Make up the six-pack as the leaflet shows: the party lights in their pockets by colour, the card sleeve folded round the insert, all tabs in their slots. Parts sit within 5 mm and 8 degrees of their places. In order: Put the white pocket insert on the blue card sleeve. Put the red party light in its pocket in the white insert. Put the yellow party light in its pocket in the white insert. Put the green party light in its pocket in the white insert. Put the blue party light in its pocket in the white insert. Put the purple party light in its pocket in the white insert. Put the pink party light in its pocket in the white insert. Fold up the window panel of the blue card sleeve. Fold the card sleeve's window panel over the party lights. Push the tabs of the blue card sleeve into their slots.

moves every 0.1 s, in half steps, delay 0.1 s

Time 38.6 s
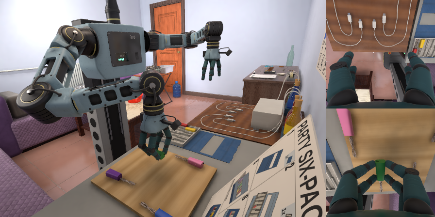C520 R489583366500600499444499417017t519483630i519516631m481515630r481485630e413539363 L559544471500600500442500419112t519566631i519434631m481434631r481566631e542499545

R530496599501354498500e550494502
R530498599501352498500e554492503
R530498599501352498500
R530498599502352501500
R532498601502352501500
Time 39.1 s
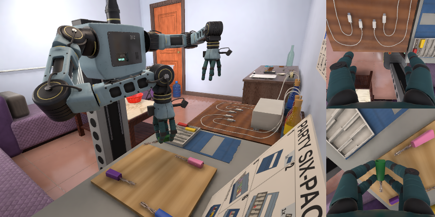C520 R496582386500600499542499409017t519483630i519516631m481515630r481485630e423537363 L559545471500600500442500419112t519566631i519434631m481434631r481566631e542499545

R532498601503352500500
R530500599501352498500
R530500599501352498500
R530498599501352498500
R528498598502352501500
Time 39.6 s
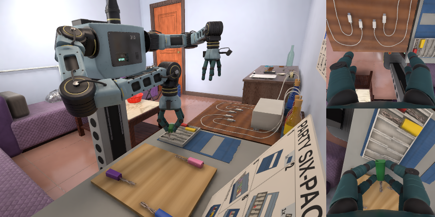C520 R502582405500600499598500482017t519483630i519516631m481515630r481485630e438536367 L559545471500600500442500419112t519566631i519434631m481434631r481566631e542499545

R530500596502354501500
R524516581500378500500e562482535
R516538557501416498500
R506548531501454498500
R501542511
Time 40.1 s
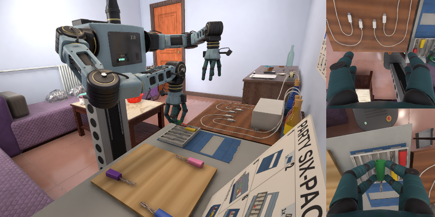C520 R509584425499600499566501575017t519483630i519516631m481515630r481485630e452533374 L559545471500600500442500419112t519566631i519434631m481434631r481566631e542499545

R497528503501492498500
hold
hold
hold
hold
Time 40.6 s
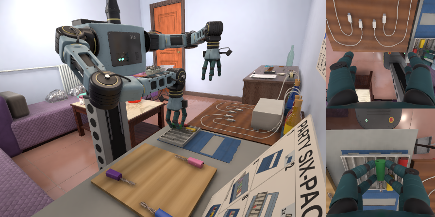C520 R509590426500600500559500581017t519483630i519516631m481515630r481485630e452535376 L559545471500600500442500419112t519566631i519434631m481434631r481566631e542499545

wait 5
R498504499
R498510499
R498516499
R497518500t500506498i500492497m500492497r500508497
R497514500t500502499i500497499m500497499r500503499
